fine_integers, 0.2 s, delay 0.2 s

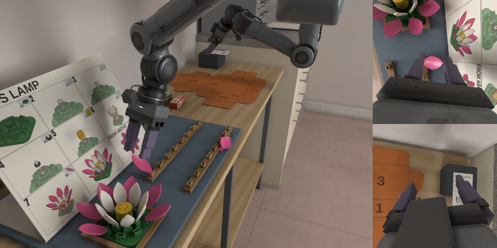R 494 -309 133, 60 -11 -79, 27 -90 33, 94. L 270 590 95, 10 39 -91, 98 -21 1, 46. Base. Camera -158 1121 512, 43 -78 -46, -88 -48 0
49375,-30924,13287,27103,5386,8805,9400,26972,59002,9495,-22106,-18006,-4803,4584,0,0,0

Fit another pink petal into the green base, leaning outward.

49371,-30917,13286,27108,5390,8807,9400,26624,58613,9279,-15300,-25199,-1785,4584,-6,3,2
